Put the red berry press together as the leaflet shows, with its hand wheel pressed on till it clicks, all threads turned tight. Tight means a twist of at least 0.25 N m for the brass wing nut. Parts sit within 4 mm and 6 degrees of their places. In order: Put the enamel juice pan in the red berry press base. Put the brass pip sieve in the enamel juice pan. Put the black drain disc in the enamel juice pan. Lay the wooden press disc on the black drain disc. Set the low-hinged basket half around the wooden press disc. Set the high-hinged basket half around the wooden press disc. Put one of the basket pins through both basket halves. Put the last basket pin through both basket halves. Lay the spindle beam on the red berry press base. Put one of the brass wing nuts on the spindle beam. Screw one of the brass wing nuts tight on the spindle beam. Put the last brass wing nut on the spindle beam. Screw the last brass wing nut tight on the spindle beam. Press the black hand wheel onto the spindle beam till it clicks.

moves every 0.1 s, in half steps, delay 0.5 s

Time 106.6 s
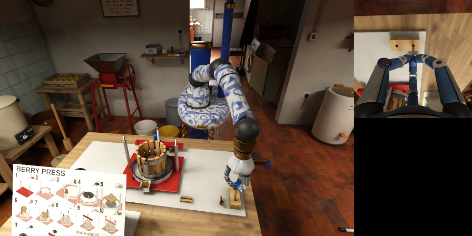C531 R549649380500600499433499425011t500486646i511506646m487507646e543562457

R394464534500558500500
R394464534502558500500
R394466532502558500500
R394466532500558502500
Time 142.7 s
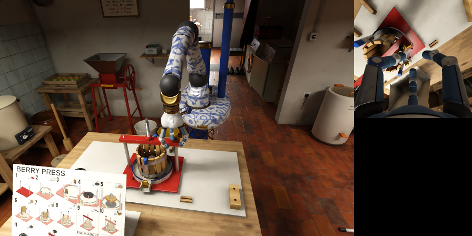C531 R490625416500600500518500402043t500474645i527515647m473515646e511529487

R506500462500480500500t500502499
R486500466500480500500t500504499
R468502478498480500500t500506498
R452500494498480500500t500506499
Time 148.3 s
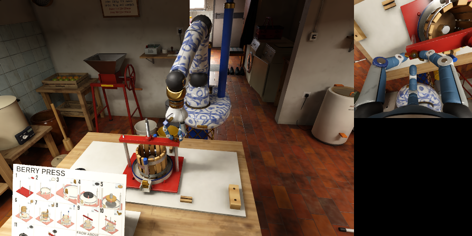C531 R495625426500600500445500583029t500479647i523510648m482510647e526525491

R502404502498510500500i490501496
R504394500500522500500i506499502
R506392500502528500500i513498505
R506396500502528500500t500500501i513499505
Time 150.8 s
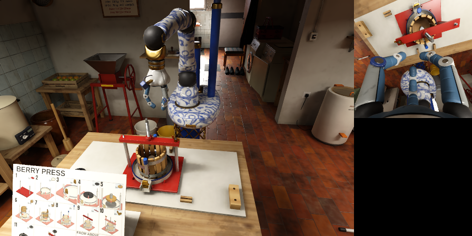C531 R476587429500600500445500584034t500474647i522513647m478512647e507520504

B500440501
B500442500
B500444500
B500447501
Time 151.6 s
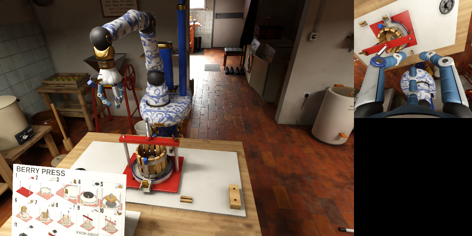C531 R429588437500600500445500584034t500474647i522513647m478512647e459520512

B500475500
R502500500 B500482500
B500489500
hold
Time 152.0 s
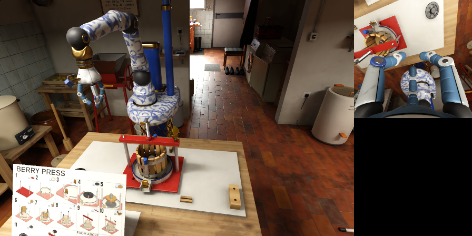C531 R408587440500600500445500584034t500474647i522513647m478512647e438520515

hold
hold
hold
R494524486500490500500
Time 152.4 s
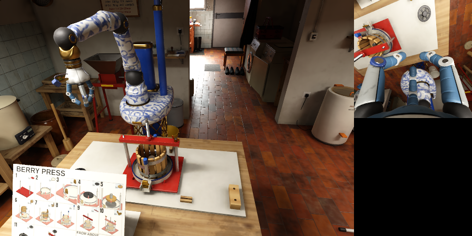C531 R397588442500600500445500584034t500474647i522513647m478512647e427520517

R490548472500480500500i501500500
R484572458500462500500
R482582452500444500500
R482586450500432500500
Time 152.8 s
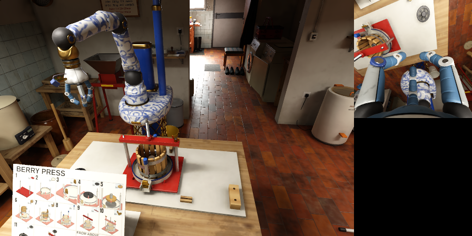C531 R396588442500600500445500584034t500474647i522513647m478512647e426520517

R482586450498424500500
R482582454498420500500
R482578456498420500500m499501500
R484576456498420500500
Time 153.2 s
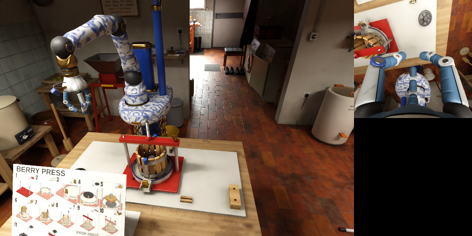C531 R394596437500600501433499574035t500474647i522513647m478512647e425523511

R484574458498420498500
R484574458498420500500
R484574458498420500500
R484576458498420500500
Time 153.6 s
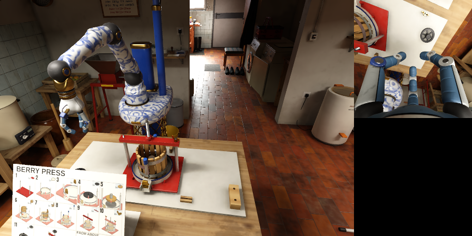C531 R391614426500600501405500530035t500474647i523513647m478512647e421531498

R482578458498420500500
R482584454498420500500
R484586454498424500500
R484588460498432500500
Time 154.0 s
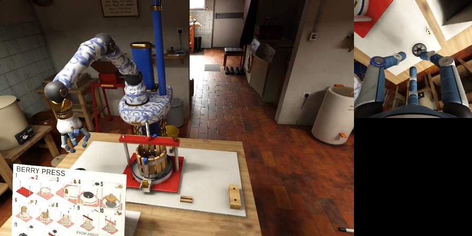C531 R387631417500600501404500472036t500474647i523513647m477513647e414541488

R488584468498444500500
R492572478498464502500
R496558488498482502500
R500532496
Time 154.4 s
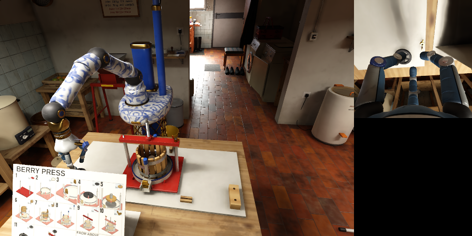C531 R384647408500600501436501424036t500474647i523513647m477513647e407555479

R500510500
hold
R500498500500500500500
hold
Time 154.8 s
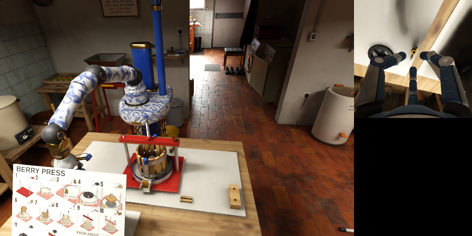C531 R381665401500600501471501404036t500474647i523513647m477513647e402571473

hold
R494518502
R490536502
R492542500
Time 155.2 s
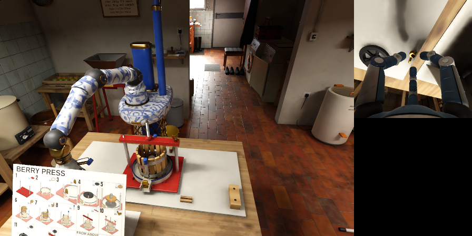C531 R381669400500600500474500404036t500474647i523513647m477513647e402574472

R498532500
R500518500
R500506500
hold
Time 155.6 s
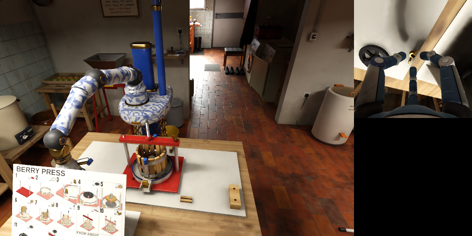C531 R381670400500600500474500404036t500474647i523513647m477513647e402575472

Ri500501500
Rt500504500i497499500m503498500
R500500500t500506500i495497500m505497500
R500498500
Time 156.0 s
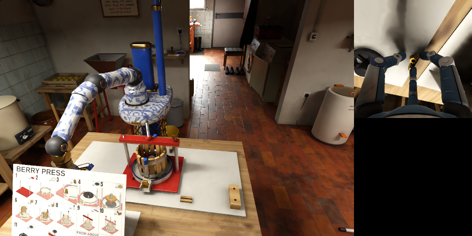C531 R380677400500600500474500404036t500474647i523513647m477513647e401580471

Rt500506500i495497500m505497500
Rt500506500i495497500m505497500
Rt500506500i495497500m505497500
Rt500506500i495497500m505497500
Rt500501499i499499499m505497499
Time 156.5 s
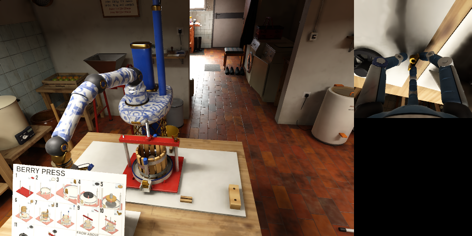C531 R380677400500600500474500404028t500479647i520511647m480512647e401580471

Rt500504498i496497498m503498498
Rt500509496i490493494m508494495
Rt500514493i484490491m513492492
Rt500515493i483489490m514491492
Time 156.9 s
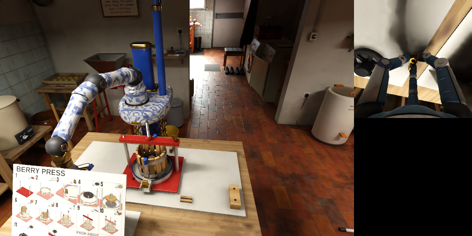C531 R380677400500600500474500404017t500485647i515509647m485509647e401580471

Ri485488490
Rt500514493m512492493
hold
hold
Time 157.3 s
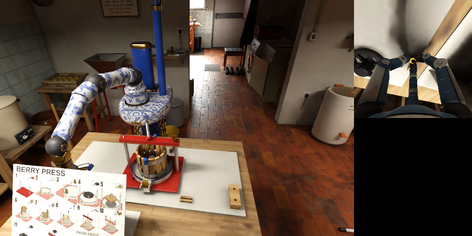C531 R380677400500600500474500404012t500486647i513509647m489507646e401580471

R508472506500490500500
R520444512500478500500i486487490
R538424522500460500500
R552420532500442500500
R562418538500430500500i486486490
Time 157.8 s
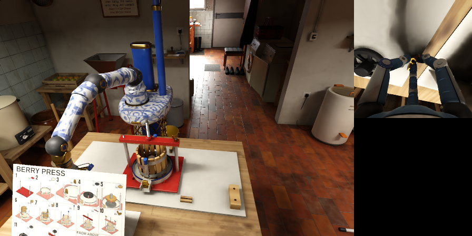C531 R380677400500600500474500404010t500487647i512508646m490506645e401580471

R568418542502422500500
R570422542502418500500
R568422542502414500500
R568424542502412500500
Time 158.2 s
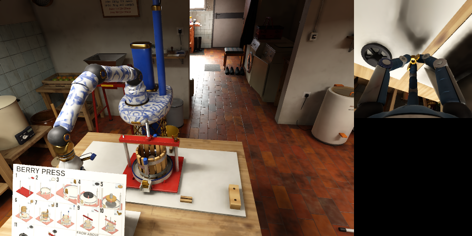C531 R385666404500600500495500400010t500487647i512508646m490506645e403569474

R568424542502412500500i487486490m510493493
R570424542502410500500
R570424542502410500500
R572426542502412500500
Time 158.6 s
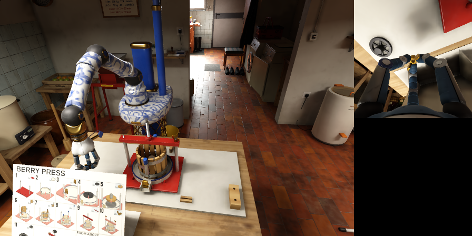C531 R399649412499600499549499413010t500487647i512508646m490506645e406550483

R572428540502414500500i487485490m509493495
R572434542502418500500e508470540
R570446540502424500500
R552482530502444500500
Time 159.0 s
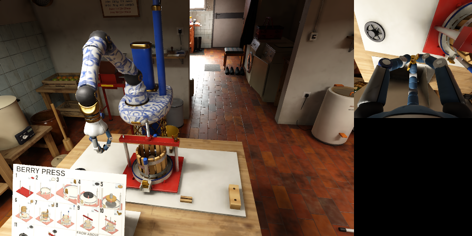C531 R414633421499600499592500460010t500486647i512507646m490506645e409537494

R532514518502464498500
R514520506502484498500
hold
Rt501515492m508493495
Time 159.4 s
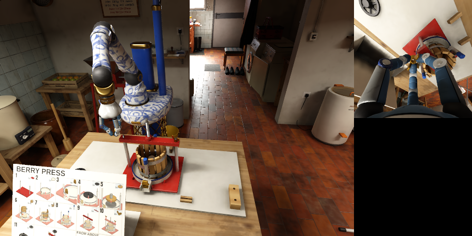C531 R429619430499600499598501520010t500486647i513507646m490506645e412529504

hold
hold
R500504502
R498510502
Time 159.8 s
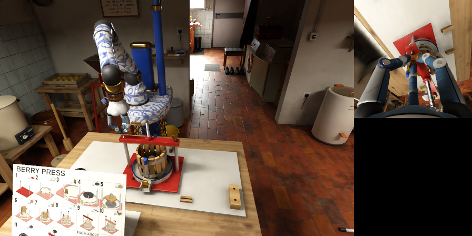C531 R435620433500600500591500542010t500486647i513507646m490506645e413527506

R498512500t501515492i487485490m507493496
R498510500
R498510500
R498510500
R500512500
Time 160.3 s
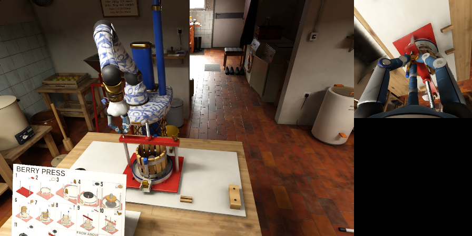C531 R435621433500600500591500541010t500486647i513507646m490506645e413527506

R500512500
R500512502t501516491i487484490m506494496
R500496502
hold
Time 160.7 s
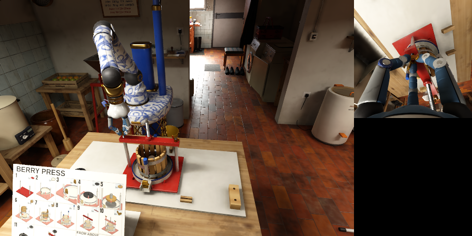C531 R434623433500600500591500541010t500486647i513507646m490506646e413528505

R500490502
hold
hold
hold
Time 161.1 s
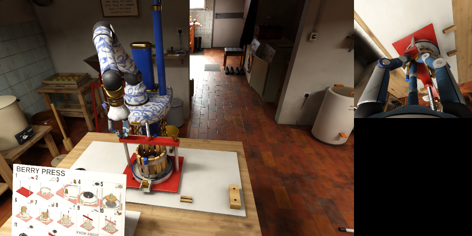C531 R434625433500600500591500541011t500486647i512507646m489506646e412529504

R500494502
R500488502
R500490502
Rt501516491i487485489m505494496
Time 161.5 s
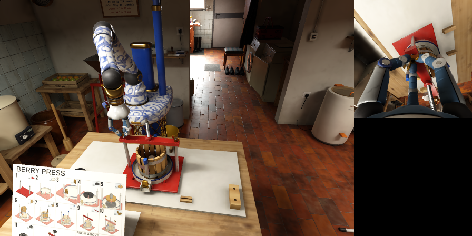C531 R434624433500600500591500541010t500486647i512507647m490506646e412528504

hold
hold
hold
hold
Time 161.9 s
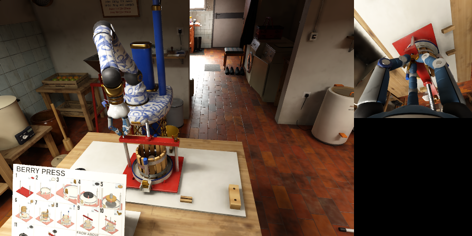C531 R434623433500600500591500541010t500486647i512507647m490506646e413528505

R500500498t501516491m504494497
R500504498t501516491
R500508500t501517491
R500510500t501517491
R500510500t501517491
R500512500
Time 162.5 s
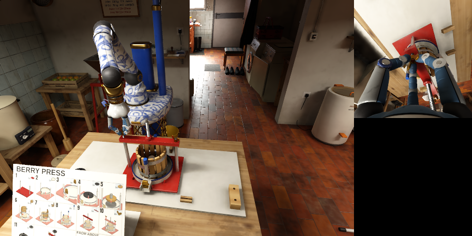C531 R434623433500600500591500541010t500486647i512507646m490506645e413528505

R500512500
hold
R500498500
hold
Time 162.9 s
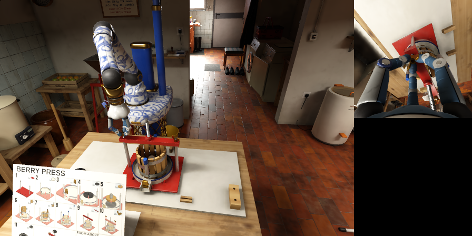C531 R434624433500600500591500541010t500486647i512507646m489506645e413528504

hold
R500500502
hold
hold
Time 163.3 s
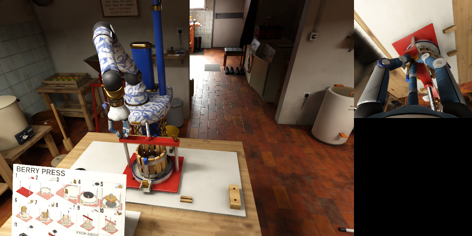C531 R434626433500600500591500541010t500486647i512507646m489506645e412529504

R500500502500548500500
R500500500500596500500
R500500500502618500500
R500500502502622500500
R500500502500620500500
R500500502500620500500
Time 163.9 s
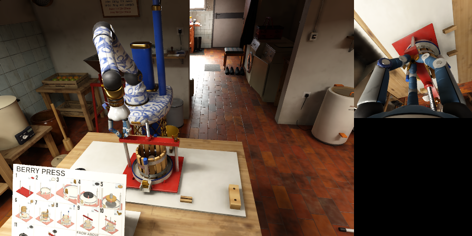C531 R434625433500600500591500541010t500486647i512507646m489506645e412529504

R500500502500620498500t501517491m504492497
R500500502500620498500
R500500504500622500500
R502500504500620500500
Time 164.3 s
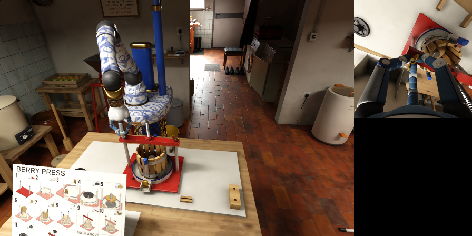C531 R434625433499600501594501466011t500486647i512507646m489506646e418527504

R502500504500620500500
R502500502500612500500
R502500502500572500500
R502500502500530500500
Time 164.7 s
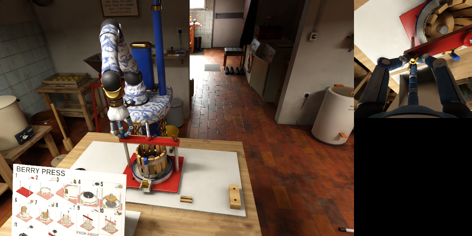C531 R434625433500600500535500406011t500486646i512507646m489507646e423526505

hold
hold
Rt501512494i490490494m504494498
Rt500504498i497496498m501498499
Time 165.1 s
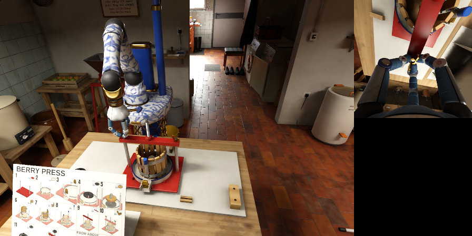C531 R434625433500600500453500412011t500486646i512507646m489507646e427526505

Rt500499500i501500500m499500500
Ri501500500m499500500
Rt500498500i502500500m498500500
Rt500498500m497500500
Rt500494500i506502500m494502500
Rt500489500i512505500m487505500
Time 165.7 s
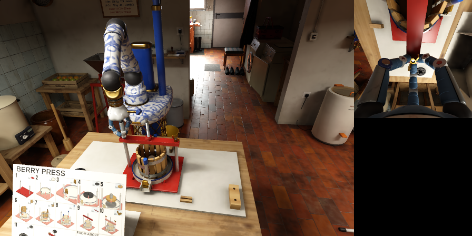C531 R434625433500600500442500419012t500486646i512508646m489508646e428526505

Rt500487500i517508499m482508500
R500500500t500490500m488506500
Ri505503500m495503500
Ri500500501
Ri498499501
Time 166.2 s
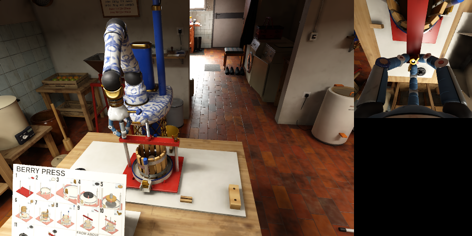C531 R434625433500600501442500419021t500481647i515510646m485510646e428526505

R496496496
R492492490
R490490490
R494492488
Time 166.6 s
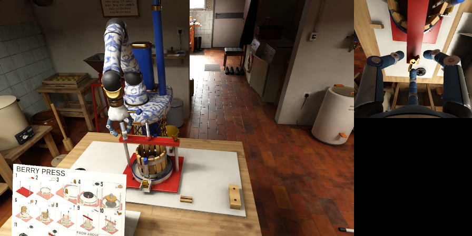C531 R434626433500600501442500419048t500469647i529517646m472516646e428526505

R506496476498488500500
R516500462498476500500
R508502456500470500500
R490500460500470500500
R472498474498470500500
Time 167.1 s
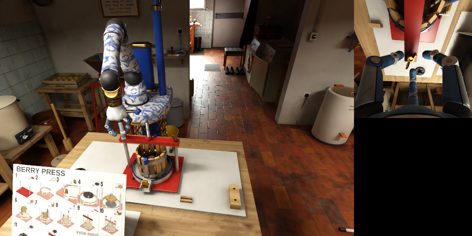C531 R433624432500600501442501419047t500469647i527516647m472516646e428526505

R464500492498470500500t500504499
R464502516500470500500t500505499
R474500534500468500500
R498500542500468500500
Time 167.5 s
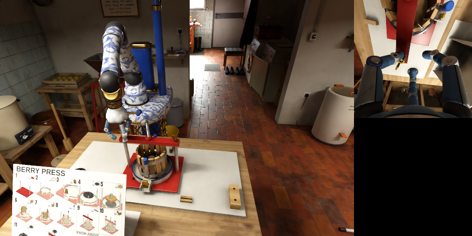C531 R434624425500600500454500411048t500468647i527516647m472516646e427530499

R524500540500468500500
R544500526500468500500t500495501
R552500506500468500500t500494501
R548502484500470500500
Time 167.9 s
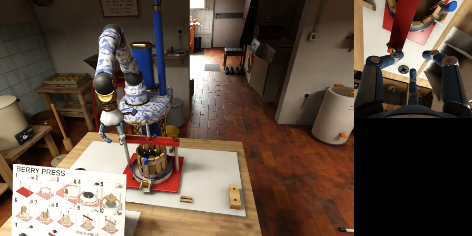C531 R430624423501600500473500404046t500470646i527516647m472516646e424531498

R536502468500470500500t500497501
R512500460500470500500
R492500462500470500500t500503500
R474500478500470500500t500505499
